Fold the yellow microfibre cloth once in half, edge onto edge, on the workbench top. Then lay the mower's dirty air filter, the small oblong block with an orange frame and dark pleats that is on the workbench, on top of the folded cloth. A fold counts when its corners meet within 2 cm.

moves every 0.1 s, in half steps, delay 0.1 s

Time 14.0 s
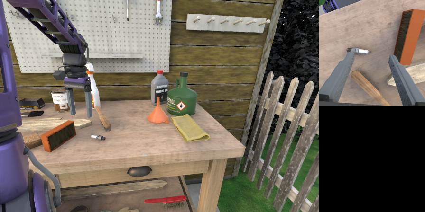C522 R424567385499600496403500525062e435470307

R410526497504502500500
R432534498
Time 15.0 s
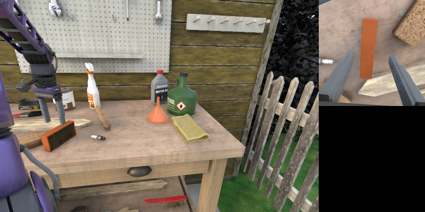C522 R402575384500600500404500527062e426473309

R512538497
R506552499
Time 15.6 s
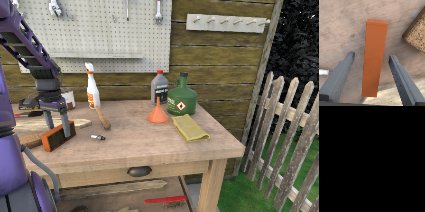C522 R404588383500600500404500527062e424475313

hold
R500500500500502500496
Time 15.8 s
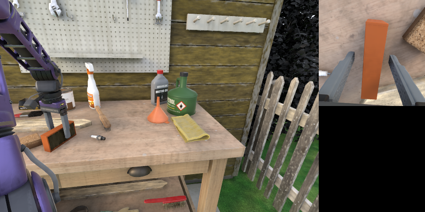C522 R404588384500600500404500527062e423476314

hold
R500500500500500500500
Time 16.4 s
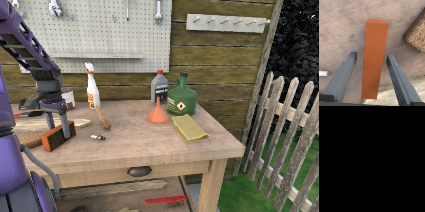C522 R404588384500600500404500527050e423476313

R502500499500500500496
hold
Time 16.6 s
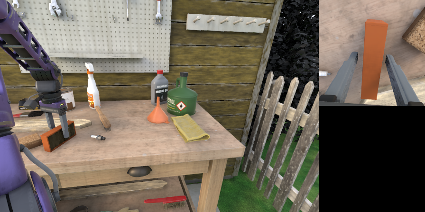C522 R404588383500600500404500527046e422476313

R500500500500500500496
hold
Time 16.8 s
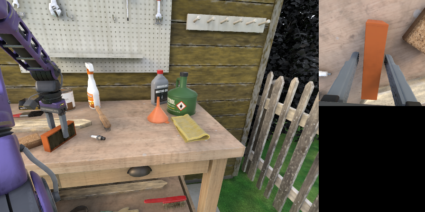C522 R404588383500600500404500527042e422476313

R500500500500500500496
hold
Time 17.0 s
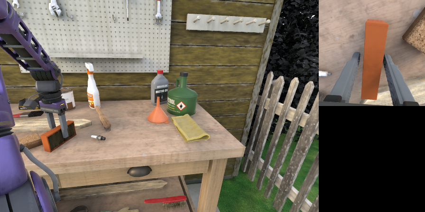C522 R404588383500600500404500527038e422476313

R500500500500500500496
hold
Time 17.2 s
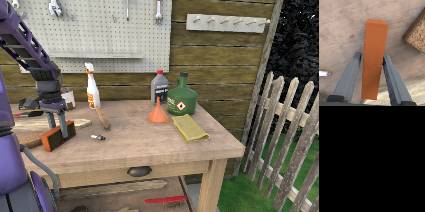C522 R404588383500600500404500527034e422476313

R500500500500500500496
hold
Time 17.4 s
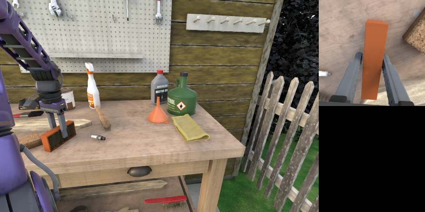C522 R404588383500600500404500527030e422476313

R500500500500500500496
hold
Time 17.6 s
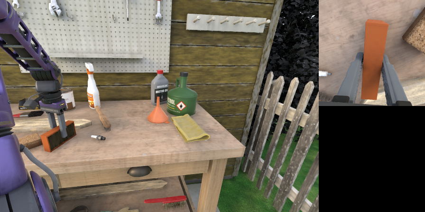C522 R404588383500600500404500527028e422476313

R500500500500500500496
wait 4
R500480500
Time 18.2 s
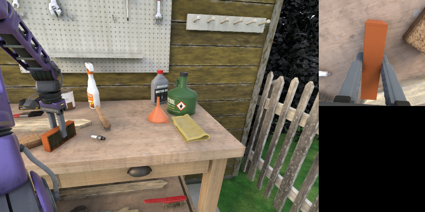C522 R404588383500600500404500527028e422476313

R504456502
R516438504
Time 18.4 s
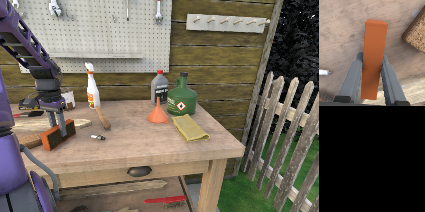C522 R404586383500600500404500527028e423475312

R536434509
R562450515500494500500
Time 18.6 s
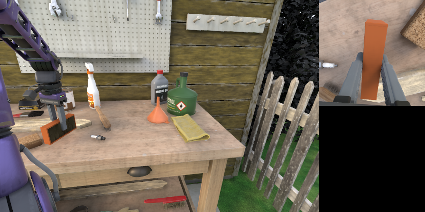C522 R406579384500600500404500527028e425473310

R584470521500488500500
R599486523499488498500
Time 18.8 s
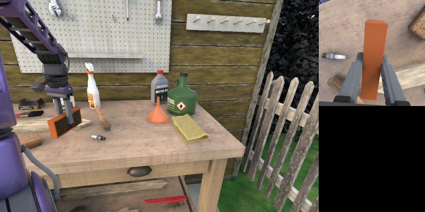C522 R413574386500600500403499524028e429472309

R607494525499488498500
R609498529500488500500
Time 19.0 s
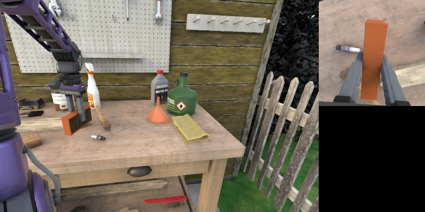C522 R425573388500600500402500520028e432471309

R611498528500488500500
R610498526499488498500
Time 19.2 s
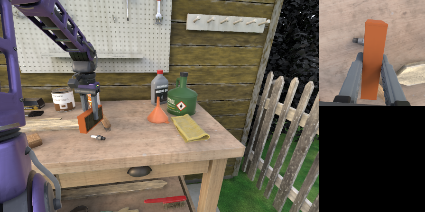C522 R436572392499600500401499515028e435471312

R608498527501488497500
R610498526502488499500
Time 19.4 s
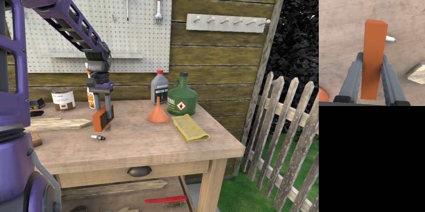C522 R448572394500600499401500511028e438472315

R612498525500488500500
R611498528500488500500
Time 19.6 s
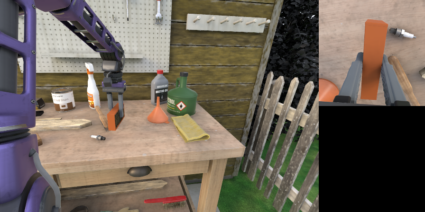C522 R460572397500600500400500506028e441473318

R611498528500488500500
R611498528502488499500
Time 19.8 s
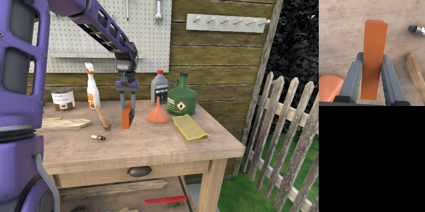C522 R472572400499600500400499502028e445475322

R610498526501488497500e535528544
R608498527501488497500e539532547
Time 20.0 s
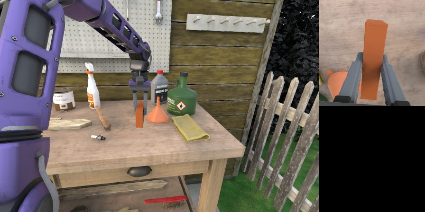C522 R484572403500600500400499497028e449478327

R610498526500488500500e548534546
R610498526500490500500
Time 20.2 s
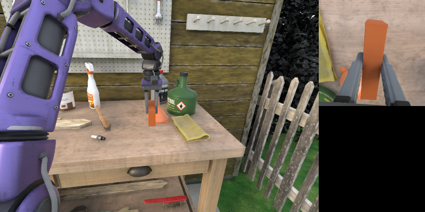C522 R496571406500600500400500493028e453481332

R608500527502490499500
R607500528502488499500
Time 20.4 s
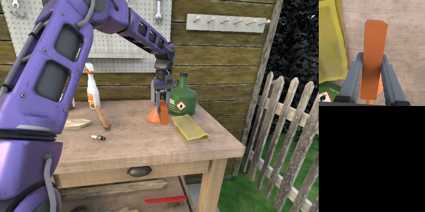C522 R507571409500600499401500489028e459485337

R603500526502488499500
R586508520500488500500
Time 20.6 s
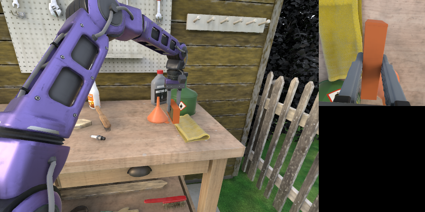C522 R519571412500600500401500484028e466490341

R566520515500490500500
R548534511
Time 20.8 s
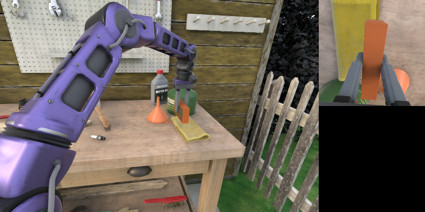C522 R528572413500600499402499480028e473496344

R533546509
R519548505
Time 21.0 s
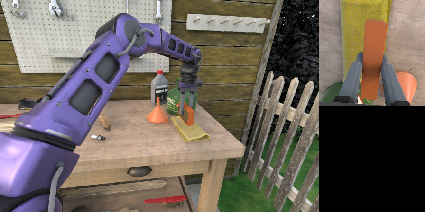C522 R532576415500600499402499479028e478500347

R508542502
R500524500
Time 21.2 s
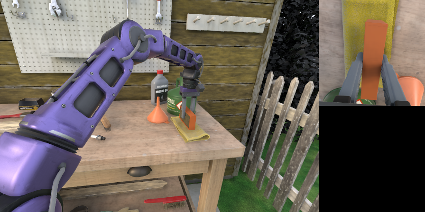C522 R534582415500600500402500479028e480503348

R500510500
hold
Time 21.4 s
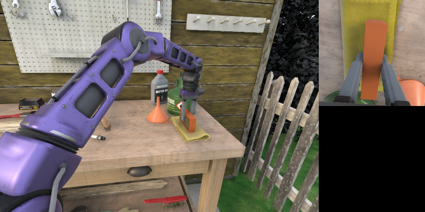C522 R534584415500600500402500479028e480504348

R500500500
hold
R500502500
R500506500
